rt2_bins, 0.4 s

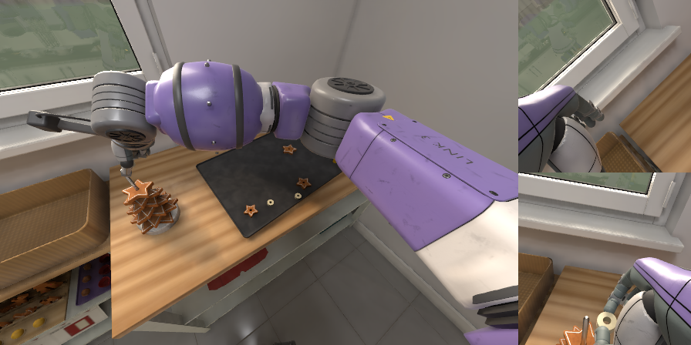R 458 249 227, -9 40 -91, 98 22 0, 8, tips 18 30 106, 18 62 108, 6 45 65, -10 42 57. L 441 447 345, 0 -1 -100, -99 -17 0, 96, tips 15 12 123, 21 -106 124, 4 -106 125, -13 -107 122. Base. Camera 142 -10 508, 68 -9 -73, -13 -99 0

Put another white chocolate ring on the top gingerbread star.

0 128 145 127 128 128 128 242 128 128 128 128 128 128 128 127 129 128 128 128 128 128 128 128 128 128 0 128 128 128 128 128 128 128 128 128 128 128 128 128 128 128
